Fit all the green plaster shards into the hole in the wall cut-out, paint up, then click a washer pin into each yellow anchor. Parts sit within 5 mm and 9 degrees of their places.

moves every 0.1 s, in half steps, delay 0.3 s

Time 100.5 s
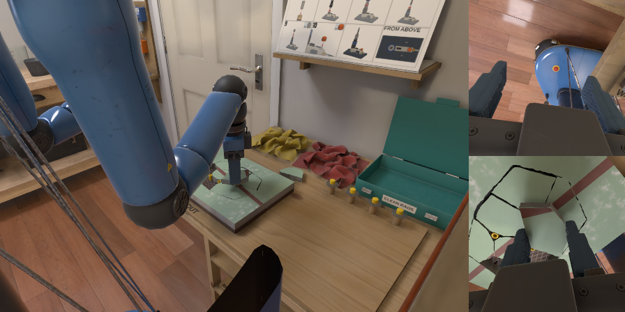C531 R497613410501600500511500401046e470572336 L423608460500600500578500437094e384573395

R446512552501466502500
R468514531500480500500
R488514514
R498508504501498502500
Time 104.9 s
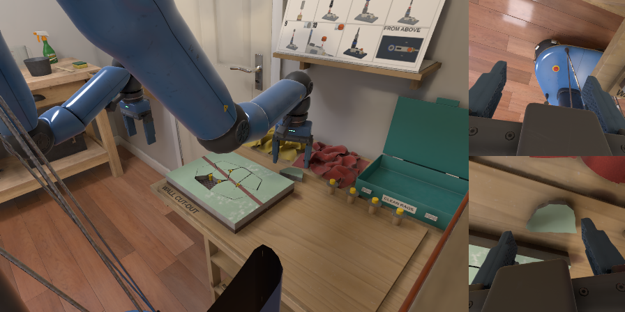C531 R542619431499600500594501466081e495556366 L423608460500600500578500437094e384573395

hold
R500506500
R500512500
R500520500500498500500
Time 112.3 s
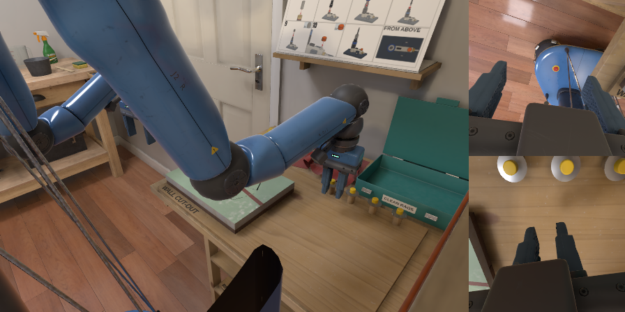C531 R562615388499600500580501440024e497564344 L423608460500600500578500437094e384573395

R584500473
R557502483
R529504492
R509506499
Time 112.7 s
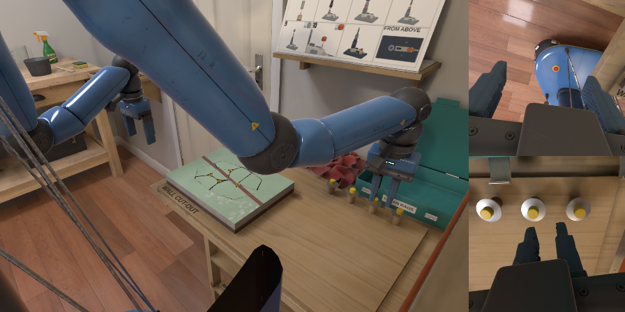C531 R588615380499600500580501440024e515554346 L423608460500600500578500437094e384573395

hold
hold
hold
hold
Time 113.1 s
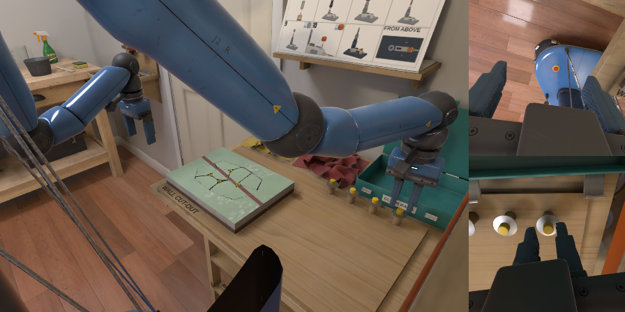C531 R595617377500600500580500440024e522549347 L423608460500600500578500437094e384573395

R502504499
R500508497
R500514497
R500520497
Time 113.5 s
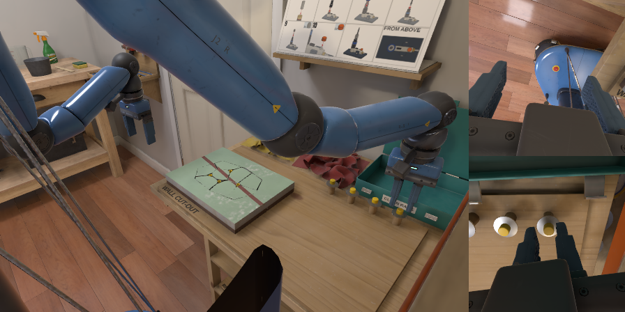C531 R596617377500600500580500440024e522549347 L423608460500600500578500437094e384573395

R502516499
R500510500500500500476
hold
hold
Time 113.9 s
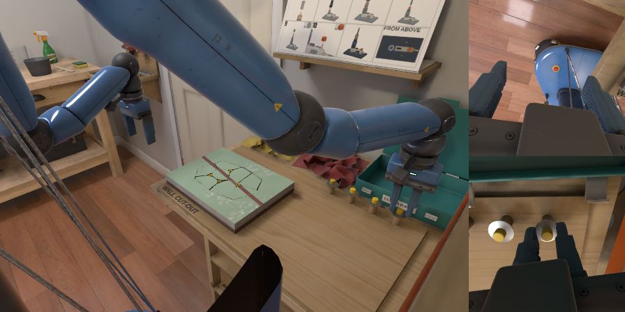C531 R596620377500600500580500440024e523548347 L423608460500600500578500437094e384573395

hold
hold
hold
hold
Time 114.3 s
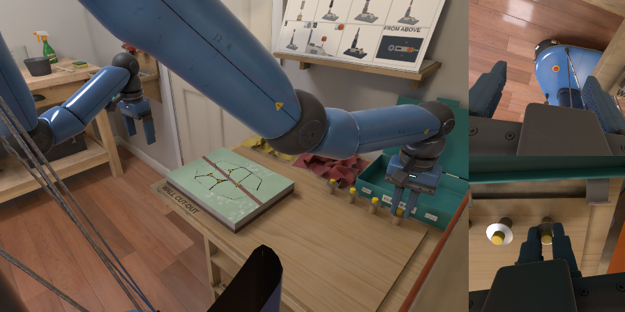C531 R596621377500600500580500440013e523548347 L423608460500600500578500437094e384573395

R500490500
R499476498
R500458500
R498448501
R486460505
